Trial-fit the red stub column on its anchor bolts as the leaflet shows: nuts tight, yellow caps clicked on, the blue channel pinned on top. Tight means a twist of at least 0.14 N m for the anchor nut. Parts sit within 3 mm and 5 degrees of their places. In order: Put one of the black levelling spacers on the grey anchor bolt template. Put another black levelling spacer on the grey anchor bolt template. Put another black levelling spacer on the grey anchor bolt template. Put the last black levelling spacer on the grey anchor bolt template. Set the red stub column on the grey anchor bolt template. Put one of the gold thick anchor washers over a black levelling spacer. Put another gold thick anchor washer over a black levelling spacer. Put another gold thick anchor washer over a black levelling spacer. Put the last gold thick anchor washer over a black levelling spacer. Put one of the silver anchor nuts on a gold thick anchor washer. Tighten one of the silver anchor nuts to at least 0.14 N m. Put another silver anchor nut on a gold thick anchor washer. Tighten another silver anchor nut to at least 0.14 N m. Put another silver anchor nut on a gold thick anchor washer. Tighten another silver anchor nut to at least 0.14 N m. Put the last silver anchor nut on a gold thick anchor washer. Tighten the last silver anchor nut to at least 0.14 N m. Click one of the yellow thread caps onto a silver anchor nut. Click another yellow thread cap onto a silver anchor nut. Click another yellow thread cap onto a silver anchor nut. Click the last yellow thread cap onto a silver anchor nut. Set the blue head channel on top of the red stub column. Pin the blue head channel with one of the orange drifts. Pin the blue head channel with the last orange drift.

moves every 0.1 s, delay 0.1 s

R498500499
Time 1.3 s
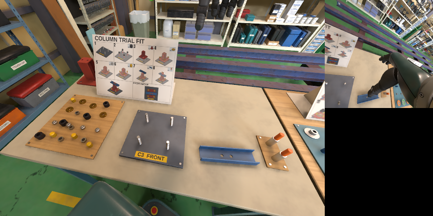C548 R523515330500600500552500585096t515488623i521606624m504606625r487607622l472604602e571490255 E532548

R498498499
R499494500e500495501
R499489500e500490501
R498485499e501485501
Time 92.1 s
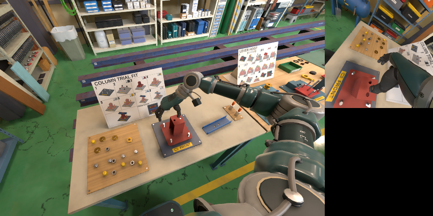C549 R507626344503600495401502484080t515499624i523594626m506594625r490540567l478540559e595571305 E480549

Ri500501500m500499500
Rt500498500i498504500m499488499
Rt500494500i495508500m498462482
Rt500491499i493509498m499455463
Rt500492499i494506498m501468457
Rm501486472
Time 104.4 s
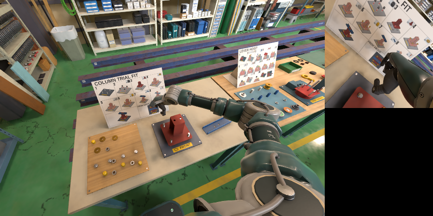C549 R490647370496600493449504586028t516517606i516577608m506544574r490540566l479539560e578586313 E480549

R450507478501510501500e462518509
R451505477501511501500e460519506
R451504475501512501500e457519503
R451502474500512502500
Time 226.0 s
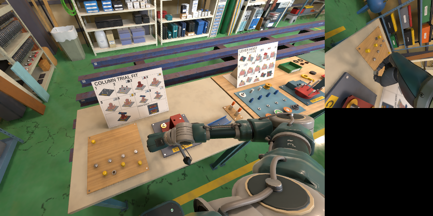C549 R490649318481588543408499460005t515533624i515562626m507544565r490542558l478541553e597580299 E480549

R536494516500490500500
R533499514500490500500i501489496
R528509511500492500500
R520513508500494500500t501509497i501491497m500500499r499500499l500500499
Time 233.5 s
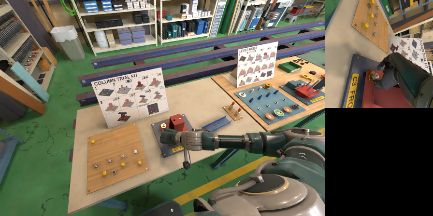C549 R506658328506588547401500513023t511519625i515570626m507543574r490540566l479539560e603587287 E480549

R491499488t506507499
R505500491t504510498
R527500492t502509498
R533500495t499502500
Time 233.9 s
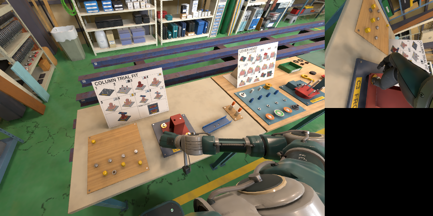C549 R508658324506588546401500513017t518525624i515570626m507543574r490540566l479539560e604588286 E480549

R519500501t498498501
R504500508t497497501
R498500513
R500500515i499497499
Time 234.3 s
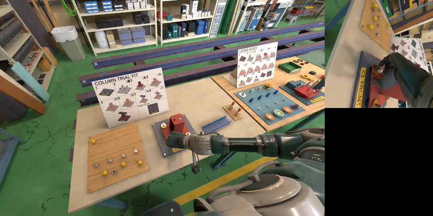C549 R514658325505589546401499513019t516524624i516573626m507543574r490540566l479539560e608580284 E480549

R506500516
R509500514i499493498
R507500509i500490498
R493500506i500490499
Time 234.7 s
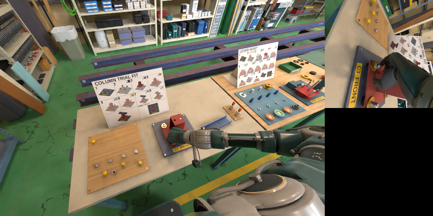C549 R516658330505589546401499512021t515523624i514575625m507543574r490540566l479539560e608579284 E480549

R473501509i501491499l499500500
R466501506
R478501497i500502500
R494500489i500504501
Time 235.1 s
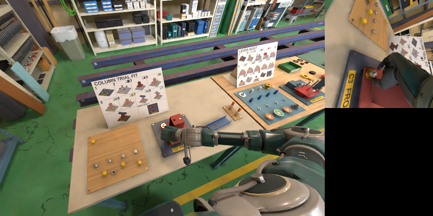C549 R506658333506588546401500513016t515523624i515566624m507543574r490540566l479539560e603586288 E480549

R501498485
R499499484t503501500
R494499485t504502500
R491499487t505505500
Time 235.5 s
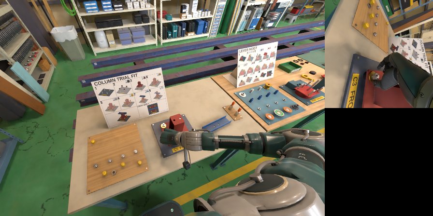C549 R506658328506588547401500513023t511518625i515570625m507543574r490540566l479539560e603587286 E480549

R491499488t506508499
R504499490t505510499
R527500492t502509499
R534500495t499502500
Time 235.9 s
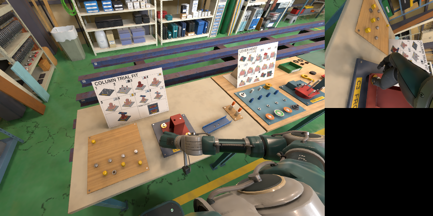C549 R508658324506588546401500513017t518525624i515570625m507543574r490540566l479539560e604588285 E480549

R519499501t498498500
R503499508t498497500
R498500513t498498500
R500500515i499496499
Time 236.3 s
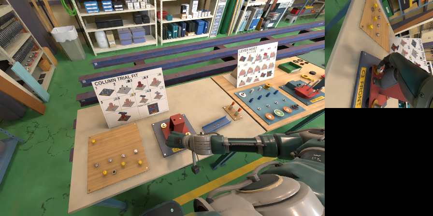C549 R514658325505589546401499513019t516524624i516573626m507543574r490540566l479539560e608580283 E480549

R506500516
R502501510i499493499
R489501498i500490499
R483500492i501491499
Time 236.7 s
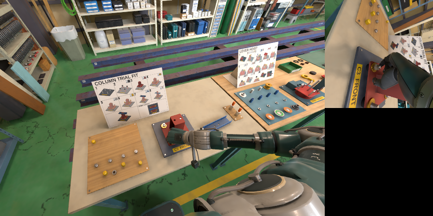C549 R514658330506589546401500513020t515523624i514573625m507543574r490540566l479539560e608580284 E480549

R488499493
hold
Ri500502500
Ri500504501
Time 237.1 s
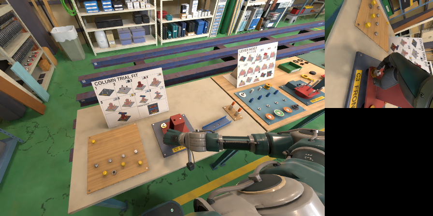C549 R510658328506588546401500513016t515523624i515566625m507543574r490540566l479539560e606584285 E480549

R504500494
R511500485
R512499485
R508499496501499500500
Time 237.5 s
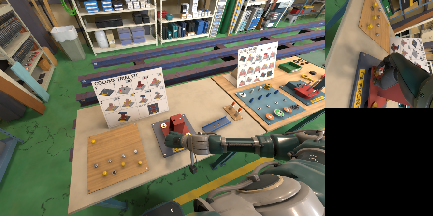C549 R513658324506589546401500513019t515523624i515572626m507543574r490540566l479539560e607582283 E480549

R502499508
R498500513500500500500
R500500516i499497499
R506500516
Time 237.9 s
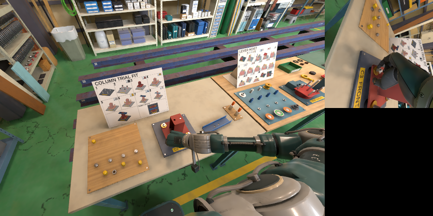C549 R514658327504589546401499512020t515523624i516574626m507543574r490540566l479539560e608580284 E480549

R509500513i499493499
R507500508i500491498
R492500506i500491498
R472501509i501492499
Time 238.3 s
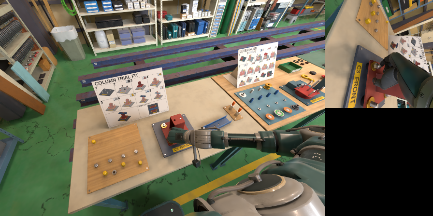C549 R516658331505588547401499512019t515523624i514572625m507543574r490540566l479539560e608579284 E480549

R467500506i500497500
R479500497i500502501
R494499489i500503501
R501499485i500503501
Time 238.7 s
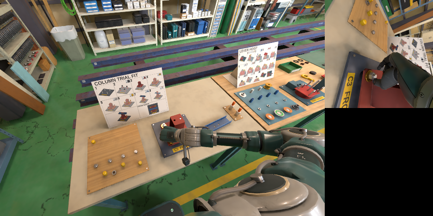C549 R506658332505588547401500512018t514523624i515568625m507543574r490540566l478539560e603588287 E480549

R500499484t503501500
R495499484t505502500i500501500
R491499486t506504500
R491499488t507507500
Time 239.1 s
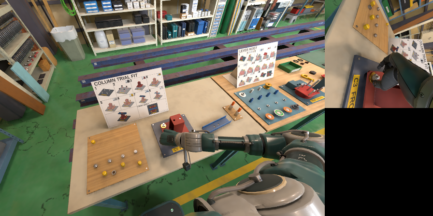C549 R506658327506588547401500512025t512517625i515570626m507543574r490540566l478539560e603588286 E480549

R504499490t505510499
R527500491t503510499
R533500495t499504499
R519499502t498499500
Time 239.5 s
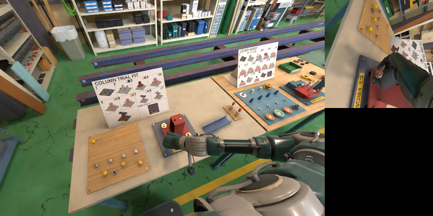C549 R512658323505588547401500512016t518526624i515570625m507543574r490540566l478539560e607585283 E480549

R504500508t497497500
R498500513
R500500515i499497499
R505500516i499496499
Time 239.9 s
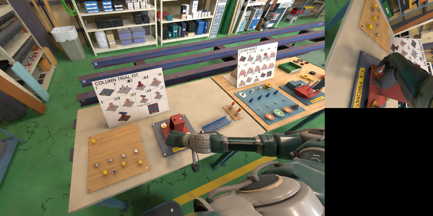C549 R514658327504589546401499512020t515524624i516574626m507543574r490540566l478539560e609581283 E480549

R508500513i500493499
R507501508i500491499
R493500505i501492499
R473501508i501492499
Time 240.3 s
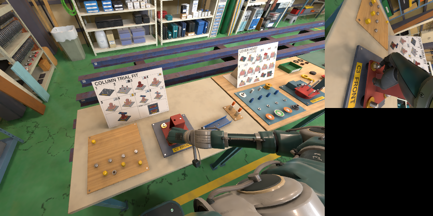C549 R516658331505588547401499512019t515523624i514572625m507543574r490540566l479539560e608579284 E480549

R466500506
R479500497i500502500
R494499489i500504501
R501499485
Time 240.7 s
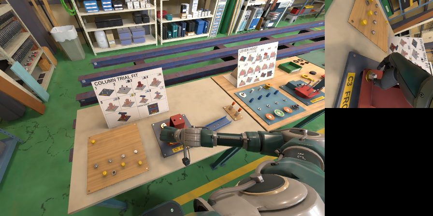C549 R506658332505588547401500512017t514523624i515568625m507543574r490540566l478539560e603588287 E480549

R500499484
R494499484t505502500
R491499486t506504500e498503500
R491500489t507508500
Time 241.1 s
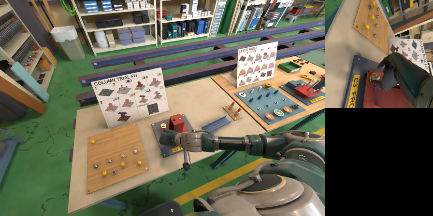C549 R505658327506588547401500512025t511516625i515570626m507543574r490540566l478539560e603588285 E480549

R504500491t505510500
R527500491t503510499
R533499495t500504499
R519499501t498499500
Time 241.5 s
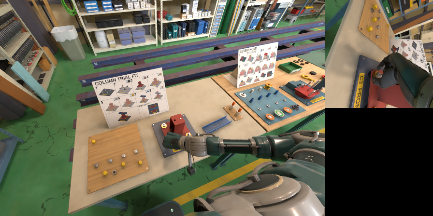C549 R512658323505588547401500513016t518526624i515570626m507543574r490540566l478539560e607585283 E480549

R504500508t497497500
R498500514
R499500516i499497499
R505500516i498496499
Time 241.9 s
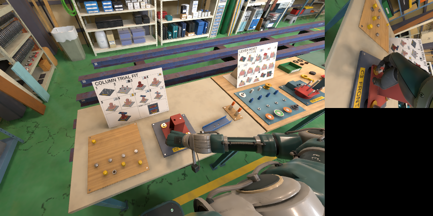C549 R514658327504589546401499512020t515524624i516574626m507543574r490540566l478539560e608580284 E480549

R508501513
R507501509i500492499
R492500505i501492499
R473500508i501492499
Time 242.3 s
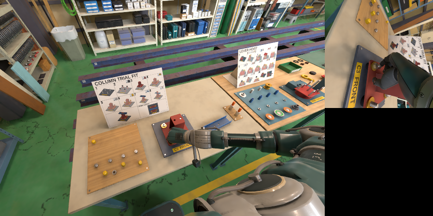C549 R516658331505588547401499512019t515524624i514573625m507543574r490540566l479539560e608579284 E480549

R467500506i501496499
R479500497i500502500
R494499489i500503501
R501499485i500503501
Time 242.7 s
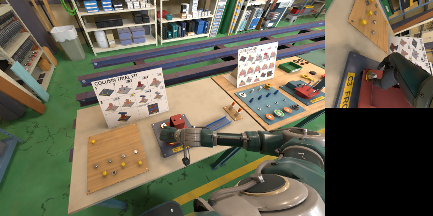C549 R506658332505588547401500512017t514523624i515568625m507543574r490540566l478539560e603588287 E480549

R500500484
R494500484t505501500
R497500489
R509500497t508507500
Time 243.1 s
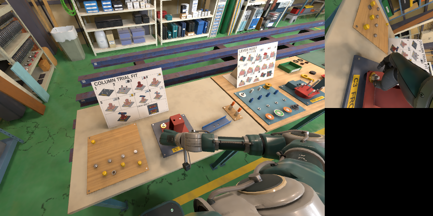C549 R506658327505588547401500512025t510517624i515570625m507543574r490540566l478539560e603588286 E480549

R514500502t507509500
R509499502t503505500
Rt499500500
Rt497498500
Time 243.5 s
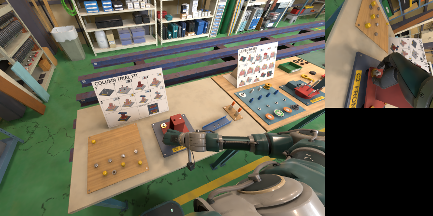C549 R510658328505588547401499512016t518525625i515570625m507543574r490540566l478539560e606584285 E480549

hold
R504500495
R511500488
R511499490
R504499500
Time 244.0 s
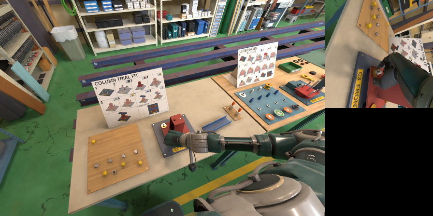C549 R512658326505588547401499512019t515523625i515571626m507543574r490540566l478539560e607582283 E480549

R500500510500501499500
R501500514i500496500
R506500514i499495499
R510501511
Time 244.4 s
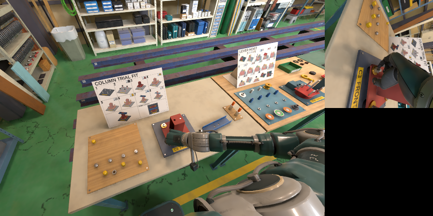C549 R514658328506588546401500513020t515523625i515574626m507543574r490540566l478539560e608582284 E480549

R499501507i500494499
R476500505i501494499
R469500501
R483499493i500501500
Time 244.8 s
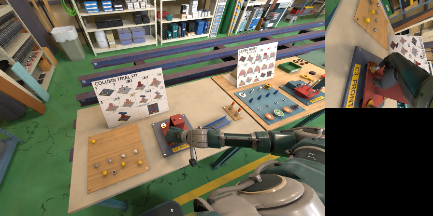C549 R511658332506588547401500513018t515523625i515569625m507543574r490540566l479539560e605584286 E480549

R497499487
R499499484i500503501
R494499486t502503499
R489500488
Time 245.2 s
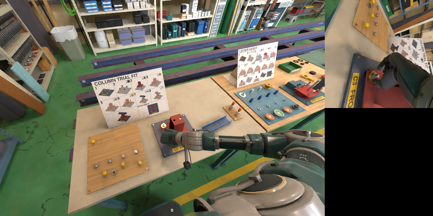C549 R507658328506588547401500513021t513520625i515570625m507543574r490540566l478539560e603587285 E480549

R499500490t504506499
R523500492t504509500
R530499499t502506500
R515499505t499500500
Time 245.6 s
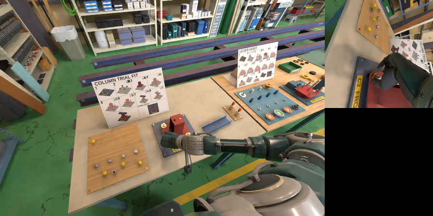C549 R510658324506588546401500513018t516524624i515571626m507543574r490540566l478539560e606585283 E480549

R501500511t499498500
R500500514i499497499
R505500515
R510501513i499494499
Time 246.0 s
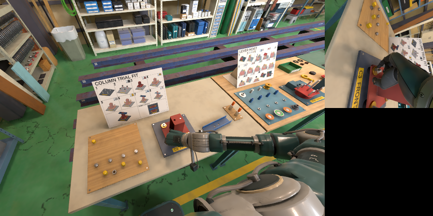C549 R513658328505588546401499513020t516524624i515574626m507543574r490540566l478539560e608582284 E480549

R499501508500500500500
R476500504i501495499e486517512
R469500501i501498500
R483499493i500501500
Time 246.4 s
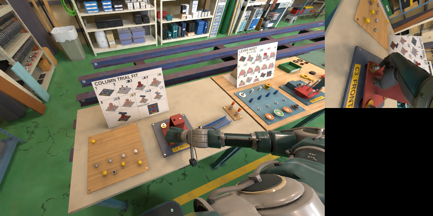C549 R511658332505588547401500512017t515524624i515569625m507543574r490540566l479539560e605584286 E480549

R497499487
R499499484
R501499488
R507500496t504504500
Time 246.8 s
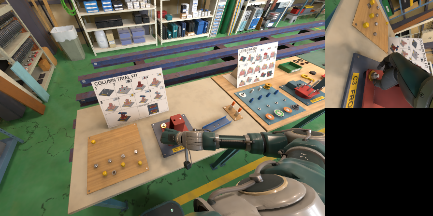C549 R507658328506588547401500513021t512520625i515570625m507543574r490540566l478539560e604587286 E480549

R510500501500493500500
R507500500500481500500t500501500
R504499500500475500500
R502498500500479500500
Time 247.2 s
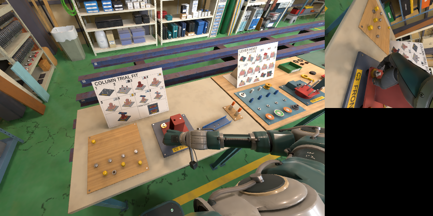C549 R510658327500588547400500499018t516524624i515570625m507543574r490540566l478539560e606580287 E480549

R501499500500483500500
R500500499500485500500
R501500500500486500500
R501500499500485500500
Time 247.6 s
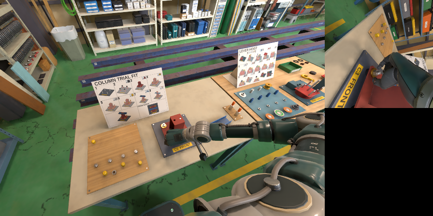C549 R511658328487588545404500472018t515524624i515570625m507543574r490540566l478539560e606572292 E480549

R500500499500484500500
R499500498500483500500
R499500498500484500500
R498501498500489500500
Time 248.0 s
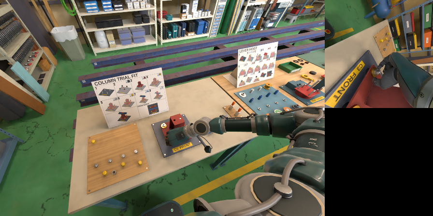C549 R511658328477588541413500450018t515524624i515570625m507543574r490540566l478539560e604570294 E480549

R498501498
R499501499
hold
hold
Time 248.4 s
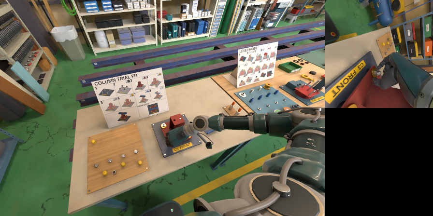C549 R511659328473588538419500442018t515524624i515570625m507543574r490540566l478539560e604572295 E480549

Rt500502500i500499500
Rt500508500i500494500
Rt500512500i501489501
Rt500505500i501490501
Rt500505500i501494500
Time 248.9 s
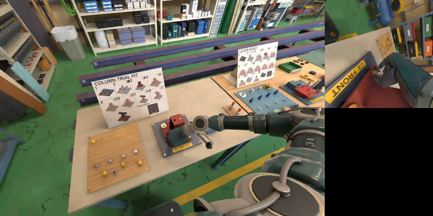C549 R511659328473588538419500442007t515531625i515564626m507543574r490540566l478539560e604572295 E480549

Rt500506498i501493497
Rt502518494i503482493m500500498r500500498l501500498
Rt503525490i505475489m500500497r500500497
R499500498500501500500t502522492i504476491m500500497l501500497
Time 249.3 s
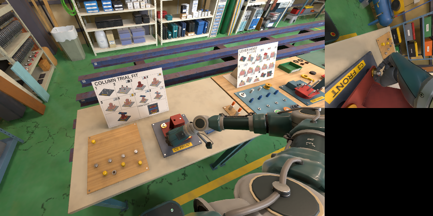C549 R511659328473588538419500442005t515533624i515562626m507543573r490540565l479539559e604572295 E480549

R499500498500507500500m500500497r500500497
R499500498500514500500t502519493i504479492m500500497r500500497l500500498
R498500498500518499500m500500497r500500497l500500498
R498500498500517499500t504521492i504478491m500500497r500500497l500500498
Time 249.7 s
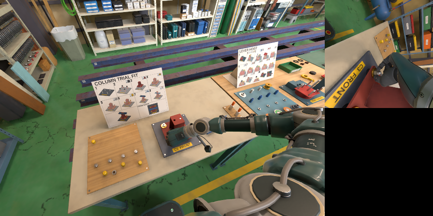C549 R511659328478588541411499454004t514533624i515562626m507544569r490540561l479539556e604571294 E480549

R498500498500516500500t504523491i504476490m500500497l500501498e504506492
R498500497500516500500i504477491m500500497r500501497l500501498
R499500498500516500500t505524491i504477491m500500497l500501498
R498501497500518499500i503478491l500501498
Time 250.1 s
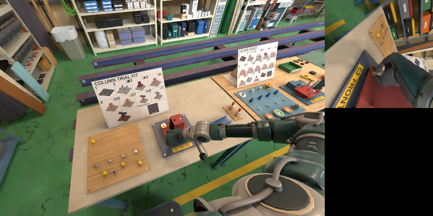C549 R510659328488589545403499476005t514532624i518561626m507544565r490541558l479540553e605573292 E480549

R498501497500523498500i501477490m500501498r499501499
R498501498501527499500t507524491i502478491l500501499e499531481
R498501499501529499500t507521492i500481492r500501499
R498501500501530499500t509522492i501481493r500502499
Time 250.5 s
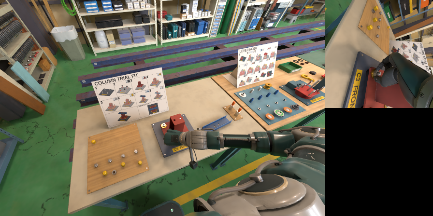C549 R510658328504589546401499510006t511532624i518561626m507545563r490541557l478542551e606582286 E480549

R498501501501531499500
R498500500500526499500t511523491i503479492
R499500500500514499500t511524491
hold
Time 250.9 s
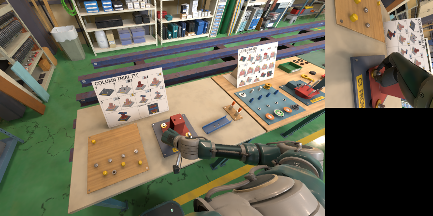C549 R510658328521589541412499547006t511532624i515561625m507545563r490543556l478542551e601597281 E480549

hold
Rt509519494i503483494
Rt504507498i501493498
Rt500499500i500501500
Rt500499500i499501500
Rt500498500i499502500
R500500499t500498500i499501500
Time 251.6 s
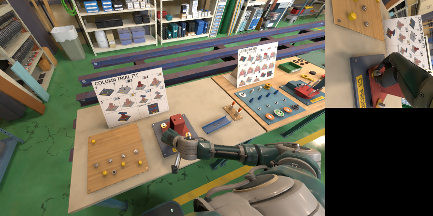C549 R510658328522589541412499548008t511531624i516563626m507545563r490543556l478542551e601598281 E480549

Rt501495500i500504500m500500501r500499501l500500501
Rt502493500i500507499m500499505r500498504l501498503
Rt503494500i500508499m500499504r500499503l501497504
Rt503497500i500503500m499499507r500499506l500499504
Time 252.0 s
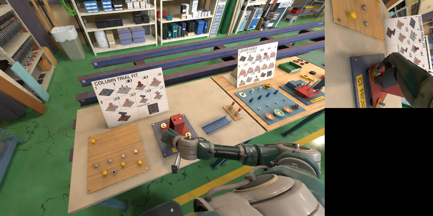C549 R510659328522589541413500549015t512526624i515568626m507544564r490542557l478541552e600598280 E480549

Rm499500506l500500503
Ri500498500m500500506l500500503
Rm500500502r500500502
Rm500500502r500500502l500500502
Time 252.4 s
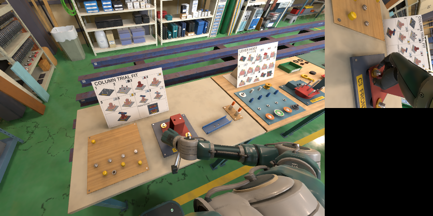C549 R510659328522589541413500548019t514523624i515571626m506543572r490541563l478540557e600598280 E480549

Rr500500502
R499498499t500499500i500501500l501500501
R496483497499501500500r500499501
R491466495498503501500
R477467488495507503500
